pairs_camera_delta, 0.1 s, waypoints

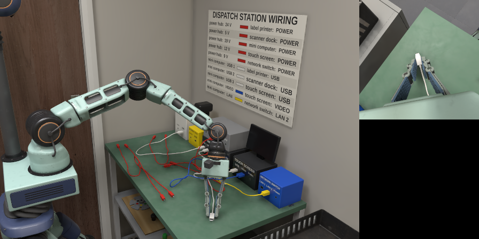R 117 324 1152, -8 99 -8, -98 -7 16, 16. Base. Camera 730, 1 -94 -35

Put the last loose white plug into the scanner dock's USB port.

position x=+0 y=-50 z=-8 rotation rx=+0.2 ry=-0.3 rz=+0.3 grip=-16 | base forward=+0 left=+0 turn_left=+0.0
